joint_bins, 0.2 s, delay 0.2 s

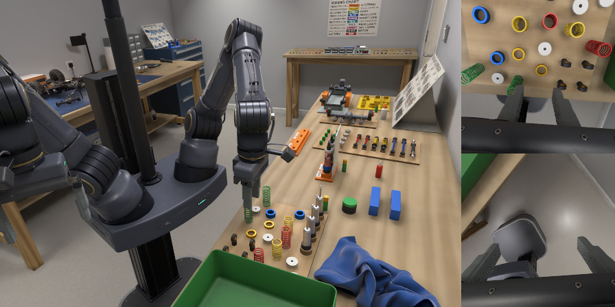R joints -26 -12 -34 100 -26 87 16, 310 -379 254, 0 1 -100, -39 -92 -1, 110. L joints -20 34 13 96 -24 67 62, 424 33 127, -5 -1 -100, 29 -96 -1, 40. Torso joints 505. Base. Camera 854 -449 589, -64 62 -45, 72 69 -7

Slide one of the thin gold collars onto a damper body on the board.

128 128 128 128 128 128 128 255 128 131 126 133 125 118 131 90 128 128 128 128
